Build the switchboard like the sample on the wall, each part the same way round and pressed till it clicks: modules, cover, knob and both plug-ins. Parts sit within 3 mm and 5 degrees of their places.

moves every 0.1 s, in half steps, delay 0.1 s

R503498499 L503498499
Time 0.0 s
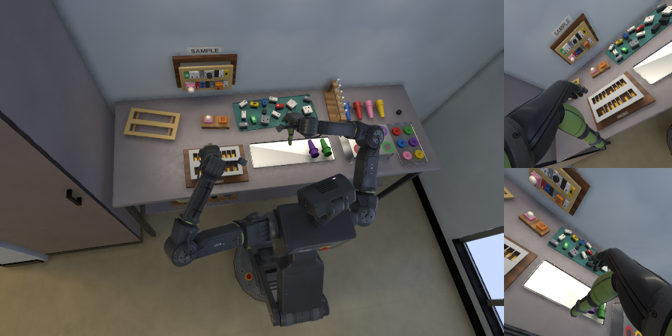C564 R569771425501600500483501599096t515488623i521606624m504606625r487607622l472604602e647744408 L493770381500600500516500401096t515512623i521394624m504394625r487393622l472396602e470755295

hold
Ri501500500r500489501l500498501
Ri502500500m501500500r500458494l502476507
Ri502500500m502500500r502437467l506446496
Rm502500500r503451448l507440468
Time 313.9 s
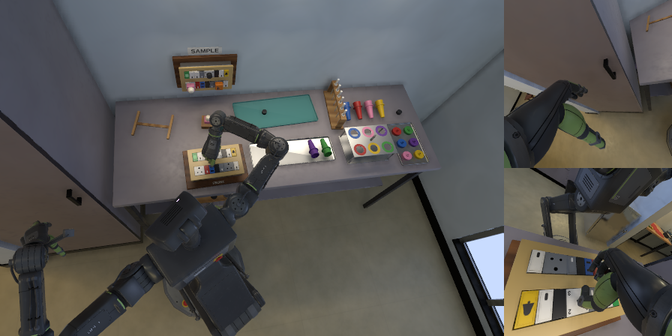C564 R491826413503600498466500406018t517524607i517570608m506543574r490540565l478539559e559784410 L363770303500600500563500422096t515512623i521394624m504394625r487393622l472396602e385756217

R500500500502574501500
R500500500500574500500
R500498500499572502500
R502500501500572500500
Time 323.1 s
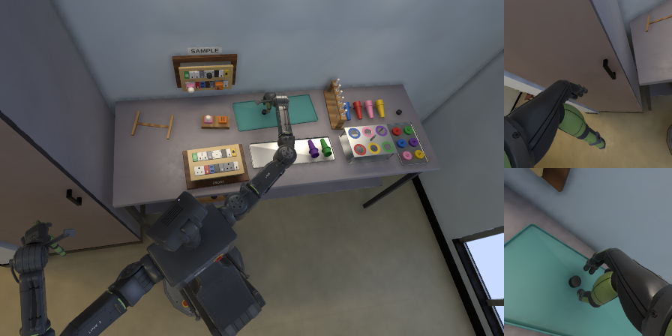C564 R557832501500600500484500599041t515519624i523574625m506575625r490540566l478539560e568789403 L363770304500600500563500422096t515512623i521394624m504394625r487393622l472396602e386756217

hold
R498496499
hold
R497498501
R493512501
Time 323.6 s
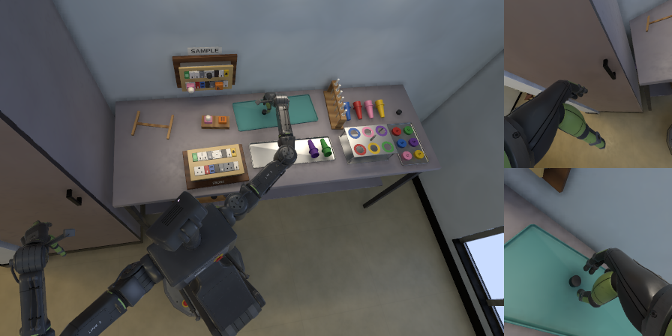C564 R557832500500600500484500599041t515519624i523574625m506575625r490540566l478539560e569789402 L363770304500600500563500422096t515512623i521394624m504394625r487393622l472396602e386756217

R490526502
R493530501
R497528501
R498522499
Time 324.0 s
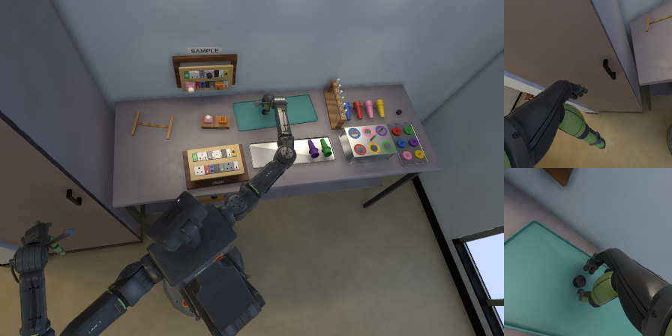C564 R556837501500600500484500599041t515519624i523574625m506575625r490540566l478539560e568789403 L363770304500600500563500422096t515512623i521394624m504394625r487393622l472396602e386756217

R498514499
hold
hold
R498498499
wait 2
Rt500511500i500490500m500489500
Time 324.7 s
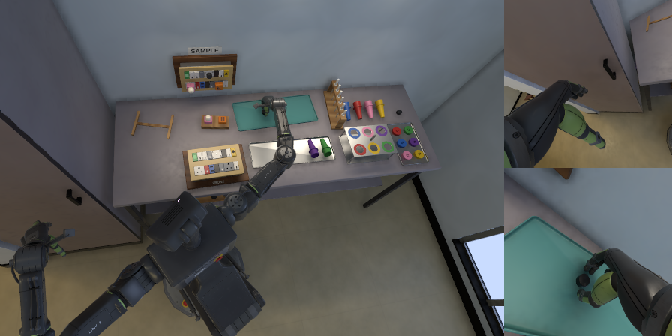C564 R556840501500600500484500599041t515519624i523574625m506575625r490540566l478539560e568790403 L363770304500600500563500422096t515512623i521394624m504394625r487393622l472396602e386756217

R498500499t500512500i500489500m500488500
Rt500511500i500488500m500488500
Rt500499500i501500500
Rt500503499i500498499m500499499r500500499l500500499
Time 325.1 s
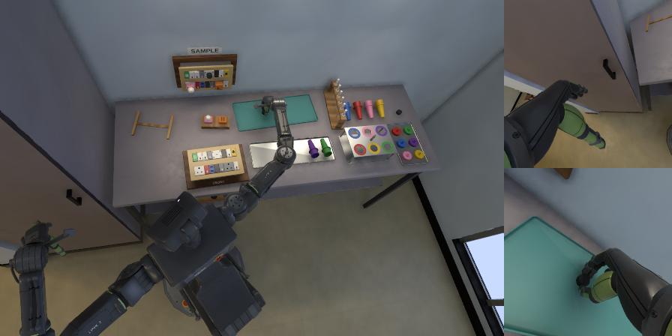C564 R556840501500600500484500599022t515528625i524566626m506564626r490540566l478539560e568790403 L363770303500600500563500422096t515512623i521394624m504394625r487393622l472396602e386756217

Rt501512496i499495498m500497497r500500497l500500498
Rt501516496i499494498m500496497l501500497
R498494499t501513497m500495498r500500497
R498470499t502513497i499493498m499494498r500500497l501501497
